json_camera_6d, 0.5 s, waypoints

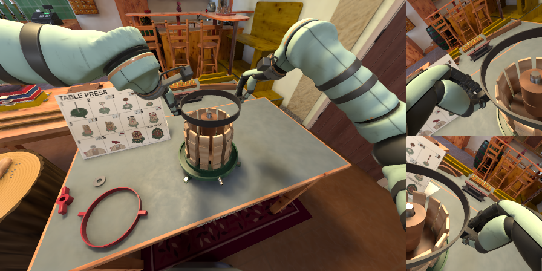R 123 -122 446, -25 73 63, -29 -68 67, 5, tips 12 29 104, 19 47 105, 5 47 105. L -83 -74 400, 28 61 74, 31 67 -67, 5, tips 13 -30 104, 20 -48 106, 4 -49 104. Base. Head 0 32. Camera 517, -1 -70 -71
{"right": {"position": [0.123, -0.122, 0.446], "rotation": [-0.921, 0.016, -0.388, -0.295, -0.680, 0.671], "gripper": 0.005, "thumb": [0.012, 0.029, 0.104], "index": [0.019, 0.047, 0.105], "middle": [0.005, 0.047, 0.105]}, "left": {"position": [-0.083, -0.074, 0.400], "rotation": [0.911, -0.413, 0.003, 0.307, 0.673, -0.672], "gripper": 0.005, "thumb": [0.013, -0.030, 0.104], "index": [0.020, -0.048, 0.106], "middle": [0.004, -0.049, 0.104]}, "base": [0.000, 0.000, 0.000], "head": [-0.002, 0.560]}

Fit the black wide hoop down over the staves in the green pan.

{"right": {"position": [0.118, -0.034, 0.527], "rotation": [-0.902, 0.032, -0.430, -0.329, -0.696, 0.638], "gripper": 0.000, "thumb": [0.018, 0.066, 0.081], "index": [0.015, 0.025, 0.093], "middle": [0.004, 0.030, 0.095]}, "left": {"position": [-0.083, 0.016, 0.477], "rotation": [0.909, -0.416, 0.018, 0.332, 0.699, -0.633], "gripper": 0.000, "thumb": [0.018, -0.064, 0.083], "index": [0.014, -0.021, 0.090], "middle": [0.004, -0.036, 0.097]}, "base": [0.000, 0.000, 0.000], "head": [-0.005, 0.560]}
